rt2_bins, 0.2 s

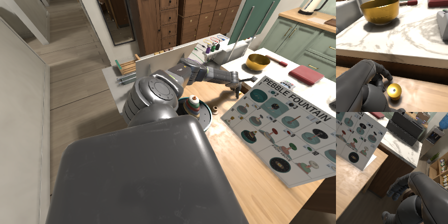R 351 -299 303, -5 13 -99, 94 33 0, 30, tips 15 24 124, 24 69 125, 6 70 125, -10 40 66, -22 40 60. L 635 469 16, 35 -31 -88, -66 -75 0, 43, tips 15 -7 124, 15 -86 126, 6 -44 74, -10 -40 66, -22 -39 59. Base. Head 75 56. Camera 10 68 605, 14 53 -83, 96 -26 0

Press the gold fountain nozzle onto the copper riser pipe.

0 128 128 128 128 128 128 175 128 128 128 128 128 128 128 128 128 128 128 128 128 128 128 128 128 128 128 128 128 145 128 126 128 128 129 128 128 128 128 128 128 128 128 128 128 128 128 128 128 128
